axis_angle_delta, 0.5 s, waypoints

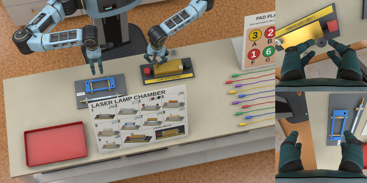R 348 -196 935, 1 0 -100, 98 -21 1, 112, tips 19 -66 131, 19 66 131, -19 66 131, -19 -66 131. L 428 79 894, 0 0 -100, -55 -84 0, 33, tips 18 25 131, 19 -25 131, -19 -25 131, -19 25 131. Base. Camera 1239 -310 2625, -36 13 -92, 36 93 -1

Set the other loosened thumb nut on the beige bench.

right position: 0.0 0.0 0.0; thumb: 0.0 0.0 0.0; index: 0.0 0.0 0.0; middle: 0.0 0.0 0.0; ring: 0.0 0.0 0.0
left position: 0.0 -0.1 0.0; rotation: 0.02 0.03 1.00 2.2; gripper: 2.2; thumb: 0.0 -0.9 0.0; index: 0.0 0.3 0.0; middle: 0.0 0.6 0.0; ring: 0.0 -1.0 0.0
base: 0.0 0.0 0.0
